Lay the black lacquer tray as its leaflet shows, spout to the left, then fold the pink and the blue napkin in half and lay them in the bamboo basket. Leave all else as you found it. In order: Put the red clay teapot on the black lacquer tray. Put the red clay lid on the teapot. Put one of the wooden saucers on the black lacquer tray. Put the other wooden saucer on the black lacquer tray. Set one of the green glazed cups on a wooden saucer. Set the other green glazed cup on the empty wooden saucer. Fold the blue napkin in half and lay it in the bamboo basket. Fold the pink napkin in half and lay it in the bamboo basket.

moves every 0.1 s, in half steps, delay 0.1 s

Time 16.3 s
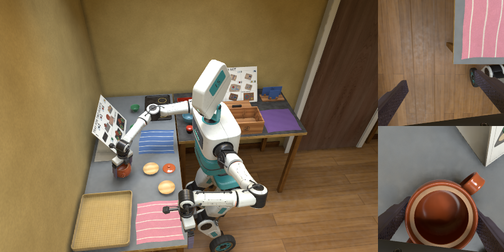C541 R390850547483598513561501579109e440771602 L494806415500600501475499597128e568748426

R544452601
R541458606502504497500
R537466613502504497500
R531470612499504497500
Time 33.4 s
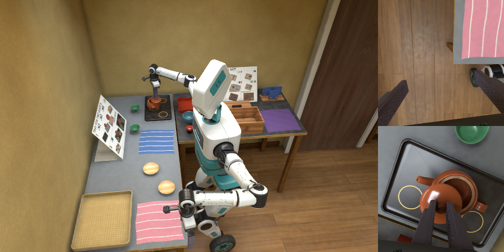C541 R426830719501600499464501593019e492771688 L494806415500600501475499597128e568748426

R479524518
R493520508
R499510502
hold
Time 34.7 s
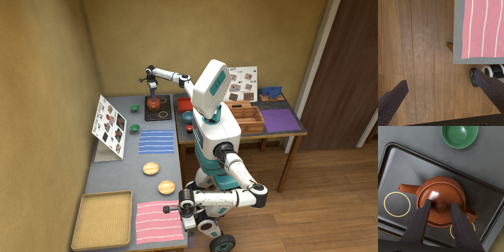C541 R422835722500600500464500593037e488770686 L494806415500600501475499597128e568748426

hold
R501468498
R501436487500500500540
R504426452500502500540
R507440419500506500540
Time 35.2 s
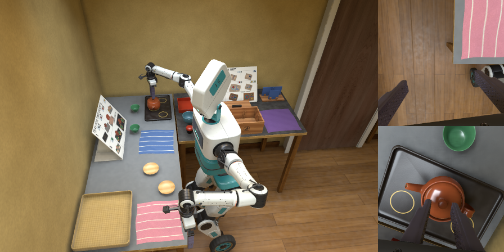C541 R422826720500600500464500593037e489769687 L494806415500600501475499597128e568748426

R509472395500506500540
R511502378498506499540
R511518371498508499540
R511524371498508499540e512512502
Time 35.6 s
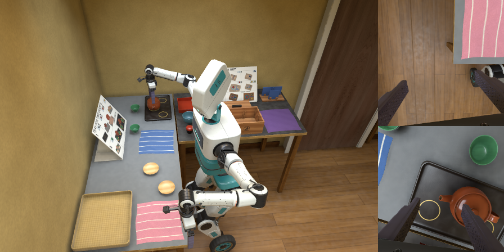C541 R424821696499600501469499595090e497772689 L494806415500600501475499597128e568748426

R513524372497508498522e503508499
R513524372497508498500e493500496
R511522371497506498500
R511524371498506499500
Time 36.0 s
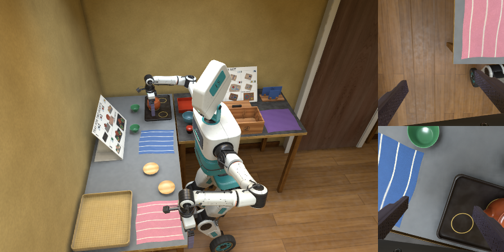C541 R426826669499600501475499597122e498773689 L494806415500600501475499597128e568749426

R512524369498508499500
R511524371497508498500e452482482
R513524372497506498500e444474478 Le500496500
R513524372498506499500
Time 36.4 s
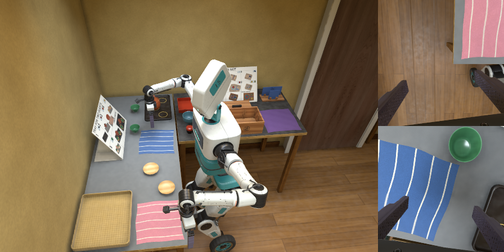C541 R428831642500600501480499598122e489770687 L494806415500600500475499597128e568748426

R510522372497508501500
R513524372498508499500
R513524372498508499500e417474440
R513522372497506501500e418474429
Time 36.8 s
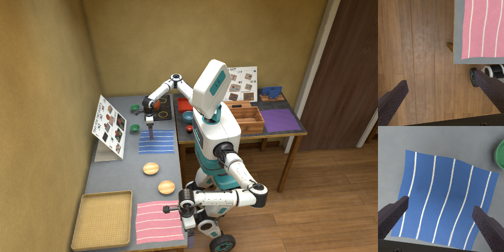C541 R430836614500600501486499599122e473764678 L494806415500600500475500597128e568748426

R512522373497506501500
R512524373498508499500
R512522373498508499500
R512522373497506501500
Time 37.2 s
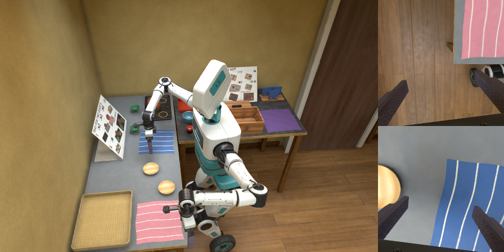C541 R432841587500600501491499600122e455760660 L494806415500600500475500597128e568748426

R511522375497506501500e447502390
R509522381497508501500e459500390
R508518401
R506512428498504499500
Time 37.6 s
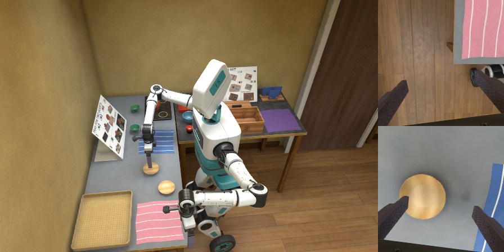C541 R434845561500600501496499600122e443760636 L494806415500600500475500597128e568748426

R501506462
R500502488
hold
hold
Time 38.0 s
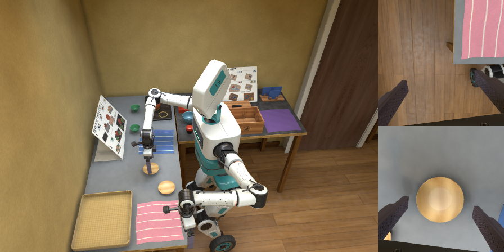C541 R435846554501600501498499600122e440761626 L494806415500600501475499597128e568748426

R498526499499500502500
R497548498
R497550498
R499538497
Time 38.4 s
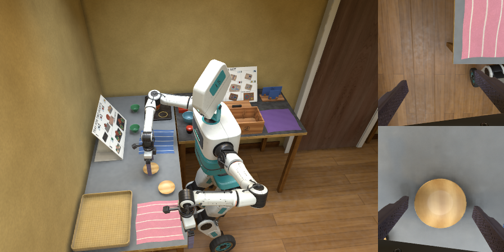C541 R434853554500600500498500600122e440764626 L494806415500600501475499597128e568748426

R500522500
hold
hold
R500498500499500502468
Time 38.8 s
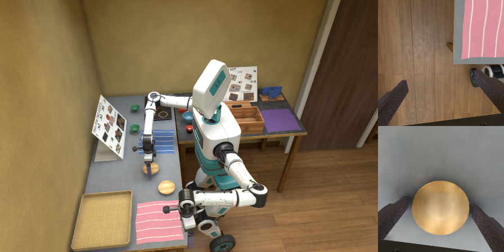C541 R434857554500600500498500600122e440767625 L494806415500600501475499597128e568748426

hold
hold
hold
hold
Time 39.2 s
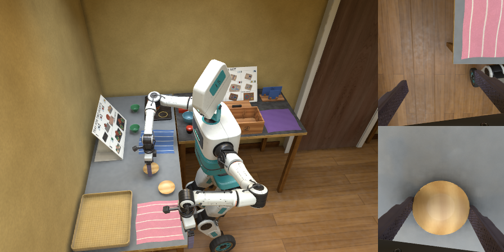C541 R434857554499600500498500600102e440767625 L494806415500600501475499597128e568748426

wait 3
R502484522500504500500
R503472548500508500500
R503474577498512499500
R503486600501516498500
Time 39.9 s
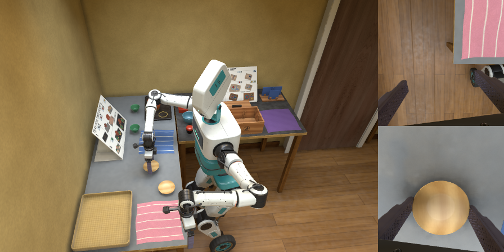C541 R434854558499600499501501600102e441765631 L494806415500600501475499597128e568748426

R506492611501518498500e541490603
R506492611501518498500e549490601
R505490613501518498500
R505492613503518499500
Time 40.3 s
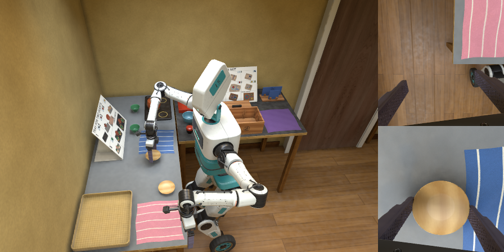C541 R436851581499600499513502599102e450763653 L494806415500600501475499597128e568748426

R506492611503518499500
R504492610503518499500
R504494612503518499500
R504496612501518498500
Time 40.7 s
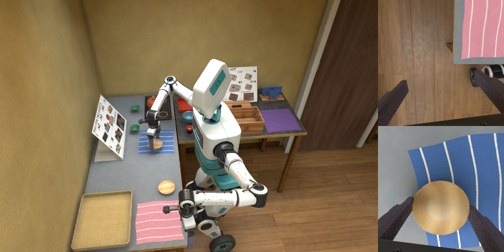C541 R437849606499600499527501596102e467765673 L494806415500600501475499597128e568748426

R506496611500518500500
R505496613502516501500
R504496612503516499500
R504498612503516499500e583526524
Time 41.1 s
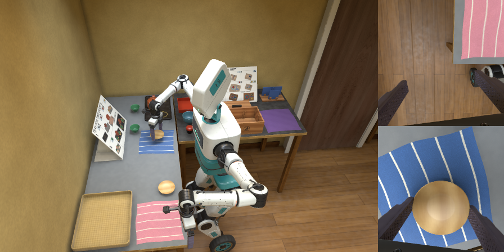C541 R438848630499600499539501592102e488770686 L494806415500600501475499597128e568748426

R504500612502516501500e579528519
R504500610500516500500e571528512
R506500611501514498500e558522507
R506502611503514499500
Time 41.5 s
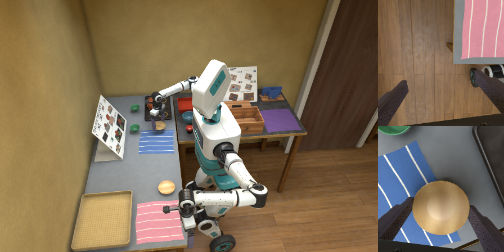C541 R440848658500600498551502586102e509777691 L494806415500600501475499597128e568748426

R504502610503516499500
R505500606502516501500
R504500587502512501500e519510499
R500500564502508501500
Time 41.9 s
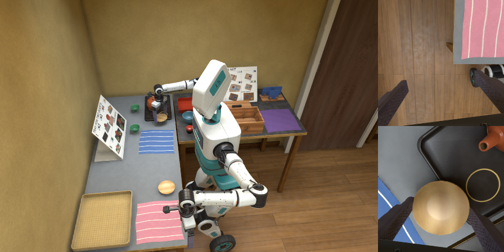C541 R441848678500600499559501580102e515779691 L494806415500600501475499597128e568748426

R499500534
hold
hold
hold
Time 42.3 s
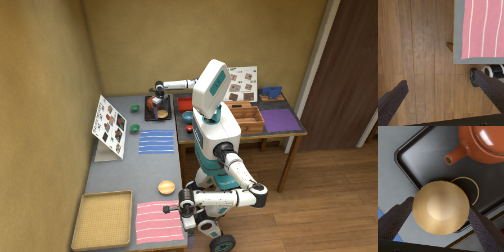C541 R441848687499600499562501578102e517780691 L494806415500600501475499597128e568748426

R502502524
R506506547501500498500
R508516555
R507524550
